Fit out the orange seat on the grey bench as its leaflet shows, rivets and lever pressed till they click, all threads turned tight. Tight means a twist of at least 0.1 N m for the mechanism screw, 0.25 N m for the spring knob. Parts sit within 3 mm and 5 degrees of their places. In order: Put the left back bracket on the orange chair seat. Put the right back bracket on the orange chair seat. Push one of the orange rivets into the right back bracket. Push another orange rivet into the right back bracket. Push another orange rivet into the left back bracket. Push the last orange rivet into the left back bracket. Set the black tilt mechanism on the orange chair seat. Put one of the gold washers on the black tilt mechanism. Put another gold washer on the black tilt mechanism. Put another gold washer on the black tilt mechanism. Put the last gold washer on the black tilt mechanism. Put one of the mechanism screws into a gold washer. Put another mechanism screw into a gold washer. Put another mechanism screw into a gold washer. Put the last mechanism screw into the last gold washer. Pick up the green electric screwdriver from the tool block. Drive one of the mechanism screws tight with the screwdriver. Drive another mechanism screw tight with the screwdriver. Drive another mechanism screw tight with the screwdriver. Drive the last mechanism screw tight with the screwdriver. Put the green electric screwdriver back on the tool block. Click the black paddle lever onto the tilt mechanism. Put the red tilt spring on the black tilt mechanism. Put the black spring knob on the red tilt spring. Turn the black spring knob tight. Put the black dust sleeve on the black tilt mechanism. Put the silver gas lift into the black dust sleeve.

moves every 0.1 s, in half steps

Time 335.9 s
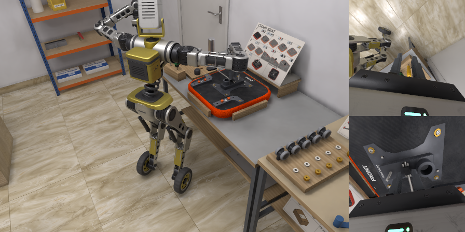C538 R575742658500600502411501454026e568677586 L420696747500600500539500592026e357672731

R500416500
R500432500
R500458500
R500482500
hold
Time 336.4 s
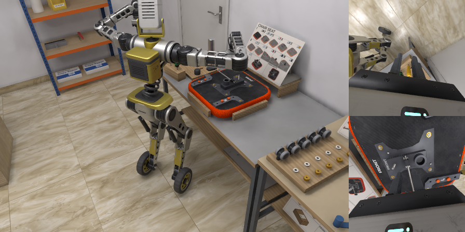C538 R575727658499600502411500454026e568676585 L420696747500600500539500592026e357672731

hold
hold
hold
R500502500
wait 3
B500500498
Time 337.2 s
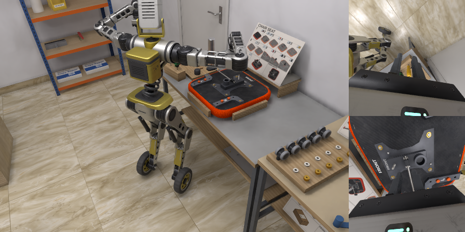C538 R575727658499600502411500454026e568676585 L420696747500600500539500592026e357672731

B500500493
B500500485
B500500477
B500500469
L502500501 B500500462
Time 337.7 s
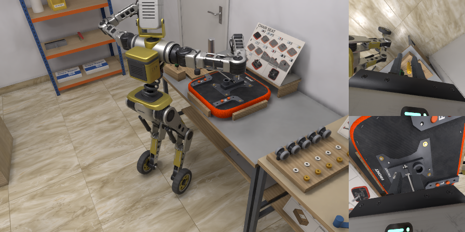C538 R576727647500600502408500461026e564676577 L429696749500600500546500589026e363672737

B500500455
R501500498 B500500449
B500500443
B500500437
B500500432
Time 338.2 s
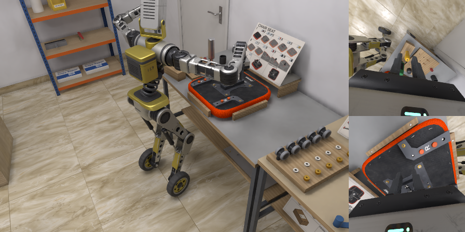C538 R576727619500600502402500482026e550676554 L454696750500600500564500577026e386672752

B500500428
B500500424
L502500499 B500500421
B500500420
L500500500 B500500419
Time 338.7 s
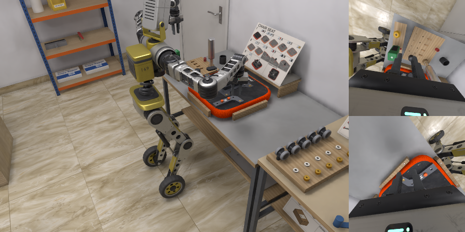C538 R565727582501600502401500512026e522676528 L488696742500600500584500554026e423672765

B500500418
R499500498 B500500418
B500500419
R500500500 B500500421
B500500424
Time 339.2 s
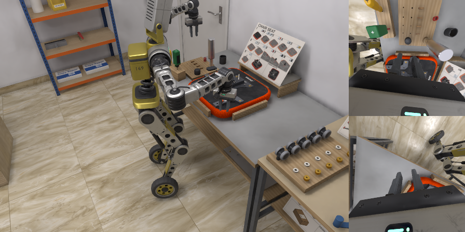C538 R543727548501600502409500541026e484676510 L519696725500600500597500526026e464672766

B500500428
B500500432
B500500436
B500500441
B500500448
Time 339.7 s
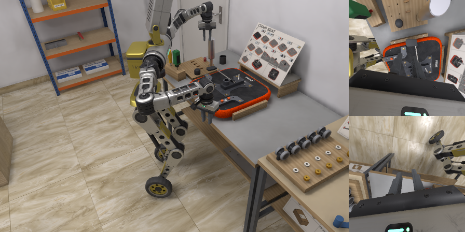C538 R518727527501600501422500563026e451676504 L538696704500600500600500501026e496672757

B500500454
R501500502 L499500502 B500500461
B500500468
B500500476
B500500483
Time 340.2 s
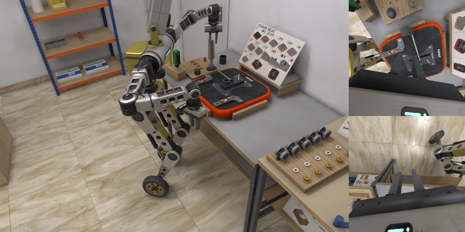C538 R505727519502600501430500571026e433676505 L546696693500600500599500489026e513672749

R502500501 L498500501 B500500491
hold
hold
hold
hold
L491518508
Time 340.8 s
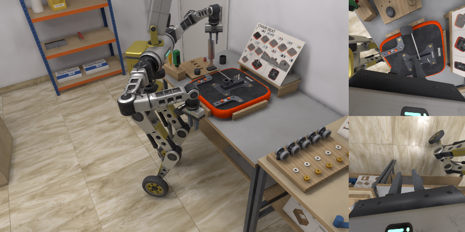C538 R503727518501600501431500573026e431676505 L546696691500600500599500488026e514672748

L482538518500500500503
L473558529
L467574536
L462582539
L459582540
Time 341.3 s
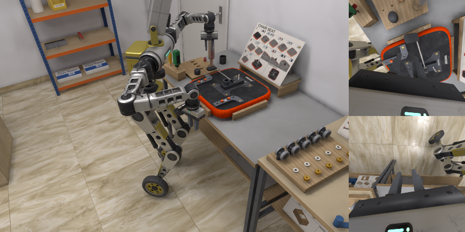C538 R503727518501600501431500573026e431676505 L539713699500600500599500488029e497675756

L459580542
L459578546
L458570557500500500503e403496511
L458558567e399492502
L457548575e400486494
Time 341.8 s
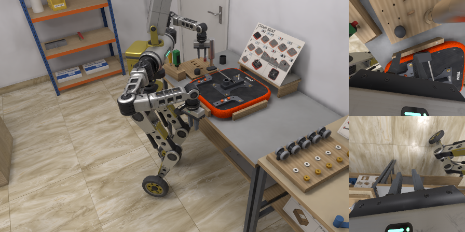C538 R503727518501600501431500573026e431676505 L527733714500600500599500488032e471673759

L457540581e404484486
L463538585e413484483
L468536589500500500503e430488482
L484530591e454494487
L502528594e483500495
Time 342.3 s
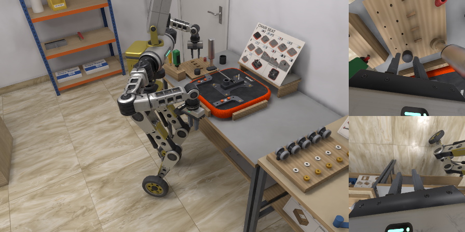C538 R503727518502600501431500573026e431676505 L518744738500600500599500488035e451670755

L516524596e508506502
L524522597e523508507
L534528589e538510511
L545532580502500501504e550514515
L558540565e570520516
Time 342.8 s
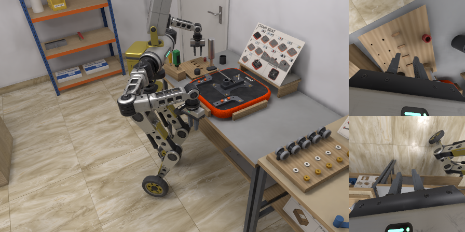C538 R503727518501600501431500573026e431676505 L526751763500600500599500488039e458673757

L565546550
L557538533
L544526521
L524514509
hold
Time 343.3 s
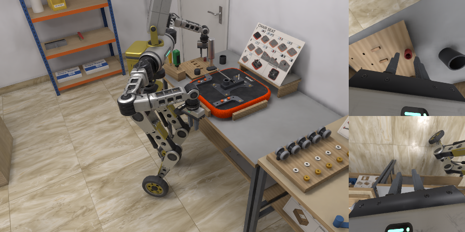C538 R503727518501600501431500573026e431676505 L538760772500600500599500488039e473676760

hold
hold
hold
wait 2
L502516501500500500496
L504530499500500500491
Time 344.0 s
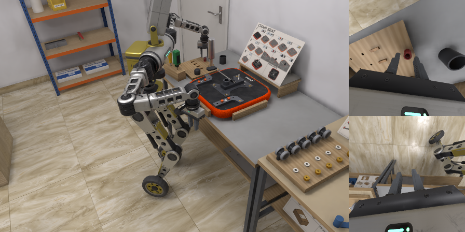C538 R503727518501600501431500573026e431676505 L539761772500600500599500488035e474676760

L504536499
L502534501
L500520500
hold
hold
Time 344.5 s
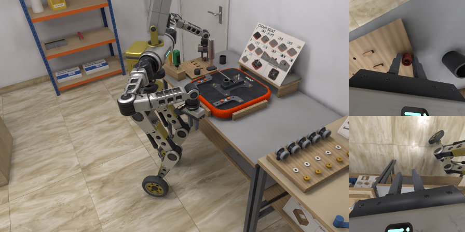C538 R503727518501600501431500573026e431676505 L539768771500600500599500488030e478677759

L500500500500500500470
hold
hold
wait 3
L502478501
L507458496
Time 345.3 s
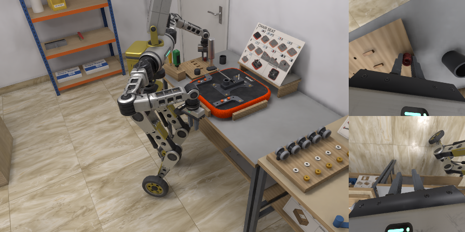C538 R503727518501600501431500573026e431676505 L539766772500600500599500488022e477677760

L528444483
L550438471
L565436463
L569436462
L569438462
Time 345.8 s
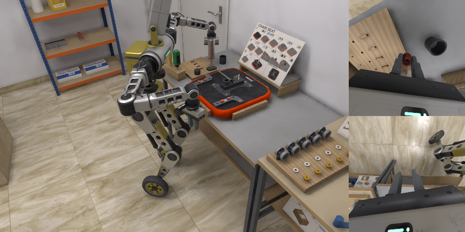C538 R503727518501600501431500573026e431676505 L553749764500600500599500488022e483676759

L570440460
L569440456
L565444450
L553460434
L539474416
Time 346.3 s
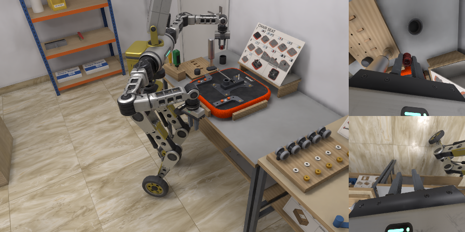C538 R503727518501600501431500573026e431676505 L570735750500600500599500488022e499677756

L528488406
L520496402
L517500401
L515500400e541496481
Re500496500 L515500400e545494476
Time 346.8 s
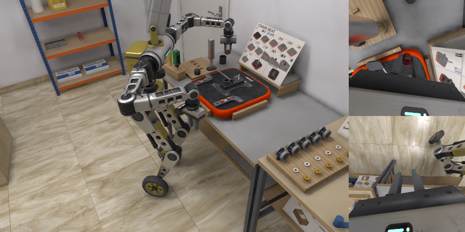C538 R503727518501600501431500573026e431675505 L576733723500600500599500488022e510677751

L517500401e550498471
L517500401e554500466
L515500400e555498462
L515500400e554498458
L517500401e554500451
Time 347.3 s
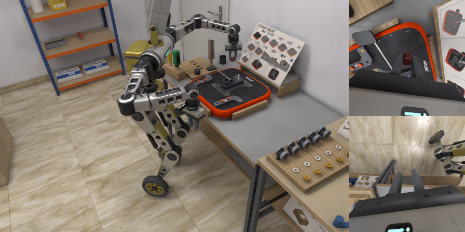C538 R503727518501600501431500573026e431676505 L581733695500600500599500488022e524676741

L517500401e554500445
L515500400e551500440
L514498402e548500437
L514500408e544500436
L511512432e528504454
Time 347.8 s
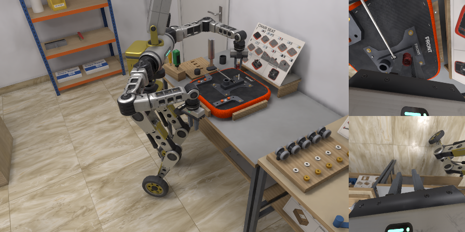C538 R503727518501600501431500573026e431676505 L585733669499600500599501488022e538676724

L507520462e517506472
L503516484
hold
hold
hold
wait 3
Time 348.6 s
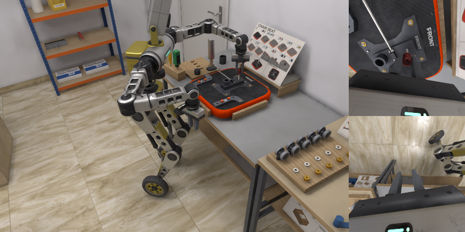C538 R503727518501600501431500573026e431676505 L586736663500600500599500488022e541677720

L500512500501500498500
L500526500
L500530500
L501530498
L500530500
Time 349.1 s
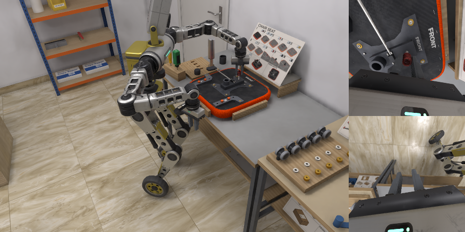C538 R503727518501600501431500573026e431676505 L586742663500600500599500488022e541680719

L500530500
L500530500
L502526501
L500516500
hold
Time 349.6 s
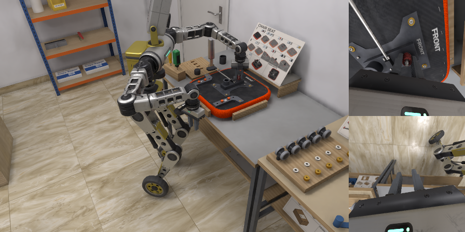C538 R503727518501600501431500573026e431676505 L586749663500600500599500488022e541683719

L500500500
hold
L500500500500500500514
hold
hold
